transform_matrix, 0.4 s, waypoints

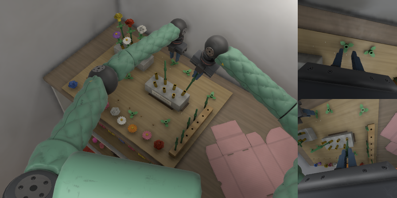R 820 -17 1042, 4 24 -97, -36 -90 -24, 7. L 1052 130 868, -1 0 -100, -40 -92 1, 27. Base. Camera 6 -60 2017, 54 17 -83, 31 -95 0
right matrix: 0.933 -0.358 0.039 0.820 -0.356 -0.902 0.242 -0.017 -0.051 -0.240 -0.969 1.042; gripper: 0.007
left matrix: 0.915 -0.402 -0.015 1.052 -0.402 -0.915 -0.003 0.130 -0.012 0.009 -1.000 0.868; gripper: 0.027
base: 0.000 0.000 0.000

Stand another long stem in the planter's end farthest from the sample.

right matrix: 0.933 -0.358 0.039 0.819 -0.357 -0.903 0.240 -0.016 -0.050 -0.238 -0.970 1.040; gripper: 0.000
left matrix: 0.916 -0.402 -0.008 1.052 -0.402 -0.916 -0.001 0.134 -0.007 0.004 -1.000 0.863
